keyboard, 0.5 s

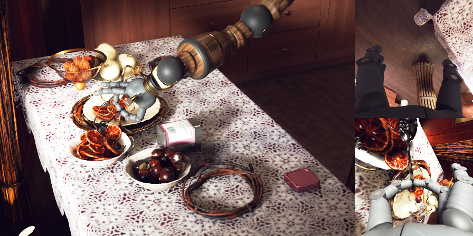R -190 826 1542, -68 68 29, -61 -73 29, 1, tips 0 -12 130, 23 82 143, 0 6 130, -23 91 139. L 660 737 1030, 0 100 0, -91 0 41, 126, tips 0 76 145, 23 -74 147, 0 -74 147, -23 -74 147. Camera 931, -1 48 88, 100 2 0

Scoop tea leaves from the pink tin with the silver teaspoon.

R> a17 r9 w6 i9 q12 j8 x1
